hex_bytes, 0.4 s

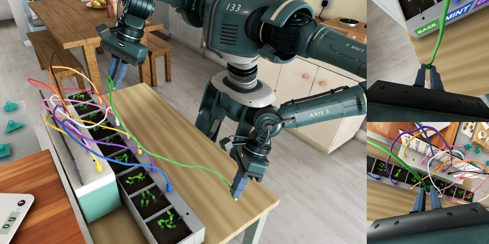R -187 339 626, -39 91 -14, -86 -31 40, 12. L 143 571 440, -29 92 -26, -1 27 96, 12. Base. Camera 673, 0 61 79, 100 0 0

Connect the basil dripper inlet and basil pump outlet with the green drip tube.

ACA661AE18539C1B23FFBA387848047AA9D251AFF9800800800
